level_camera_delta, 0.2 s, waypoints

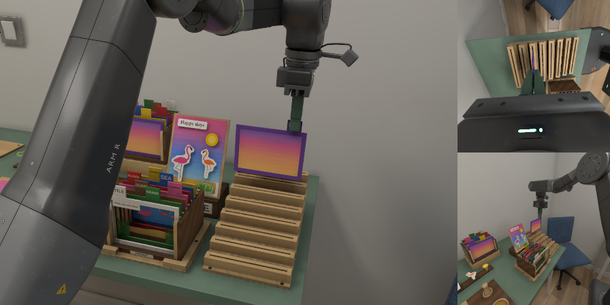R 147 264 758, 0 100 0, -26 0 -96, 2. Camera 518, 2 40 92, 100 -4 0

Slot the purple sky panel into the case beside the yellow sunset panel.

R470469497501499500498
